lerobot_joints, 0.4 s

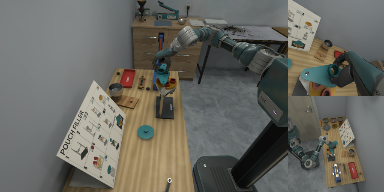R joints 97 66 -81 117 -117 96 -104, 520 -277 285, 0 -1 -100, 86 -50 0, 36, tips 15 21 124, 24 73 126, 7 72 125, -11 42 56, -22 42 51. Torso joints 634. Base. Camera 639 461 734, -3 -76 -65, -100 3 0
{"j1.pos": 97.3, "j2.pos": 65.9, "j3.pos": -80.7, "j4.pos": 117.1, "j5.pos": -117.2, "j6.pos": 96.2, "j7.pos": -103.8, "grip.pos": 38, "thumb_x.pos": 15.3, "thumb_y.pos": 21.1, "thumb_z.pos": 124.3, "index_x.pos": 23.8, "index_y.pos": 72.9, "index_z.pos": 125.5, "middle_x.pos": 6.6, "middle_y.pos": 72.3, "middle_z.pos": 125.2, "ring_x.pos": -10.5, "ring_y.pos": 42.4, "ring_z.pos": 56.0, "little_x.pos": -22.0, "little_y.pos": 41.7, "little_z.pos": 50.8, "t1.pos": 634.3, "forward.pos": 0.0, "left.pos": 0.0, "turn_left.pos": 0.0}

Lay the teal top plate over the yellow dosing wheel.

{"j1.pos": 96.9, "j2.pos": 66.4, "j3.pos": -80.7, "j4.pos": 117.5, "j5.pos": -117.5, "j6.pos": 95.1, "j7.pos": -104.2, "grip.pos": 23, "thumb_x.pos": 17.1, "thumb_y.pos": 43.6, "thumb_z.pos": 118.2, "index_x.pos": 22.9, "index_y.pos": 60.1, "index_z.pos": 123.1, "middle_x.pos": 5.9, "middle_y.pos": 62.2, "middle_z.pos": 122.1, "ring_x.pos": -10.7, "ring_y.pos": 42.6, "ring_z.pos": 55.7, "little_x.pos": -21.6, "little_y.pos": 41.7, "little_z.pos": 50.7, "t1.pos": 634.3, "forward.pos": 0.0, "left.pos": 0.0, "turn_left.pos": 0.0}
